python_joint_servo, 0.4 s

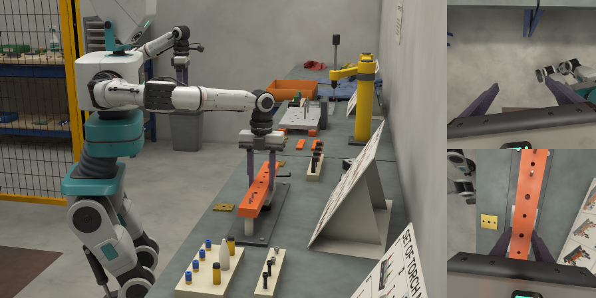R joints 100 56 -107 78 -82 82 -51, 524 -398 87, 0 0 -100, 95 -30 0, 50. L joints 102 91 -73 128 -71 113 33, 284 386 228, 0 0 -100, -14 -99 0, 128. Torso joints 351. Base. Camera 326 -1920 649, 5 96 -28, 100 -6 -1
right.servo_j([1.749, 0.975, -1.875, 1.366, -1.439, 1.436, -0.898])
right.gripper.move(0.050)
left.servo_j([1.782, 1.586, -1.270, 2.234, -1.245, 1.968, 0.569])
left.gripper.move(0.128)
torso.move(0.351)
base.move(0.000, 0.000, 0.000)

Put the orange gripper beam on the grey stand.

right.servo_j([1.746, 0.975, -1.874, 1.370, -1.440, 1.434, -0.896])
right.gripper.move(0.067)
left.servo_j([1.781, 1.585, -1.270, 2.234, -1.245, 1.968, 0.569])
